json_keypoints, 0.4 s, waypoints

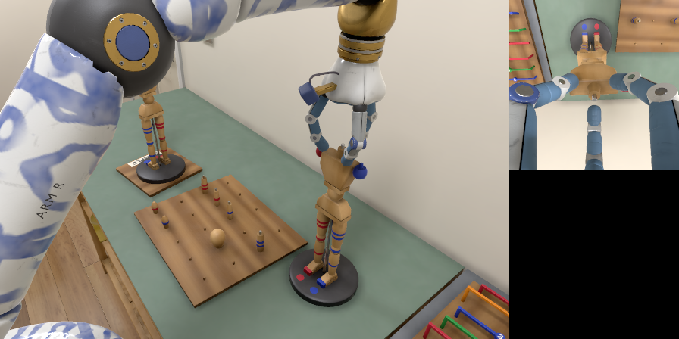R 614 45 322, 0 4 -100, 51 86 3, 41, tips 0 -29 147, 25 14 146, -25 15 146. Base. Camera 204 -283 624, 48 67 -56, 81 -59 -1
{"arm": {"points": [614.2, 40.3, 442.0, 598.3, 18.0, 321.2, 629.4, 71.0, 323.0], "thumb": [0.0, -28.6, 146.9], "index": [24.9, 14.2, 146.5], "middle": [-24.9, 14.7, 146.1]}, "base": [0.0, 0.0, 0.000]}

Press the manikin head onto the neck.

{"arm": {"points": [614.3, 40.3, 462.0, 598.0, 17.6, 341.2, 629.7, 71.4, 343.0], "thumb": [0.0, -28.7, 146.5], "index": [25.3, 14.3, 146.2], "middle": [-25.4, 14.8, 146.0]}, "base": [0.1, -0.1, -0.001]}
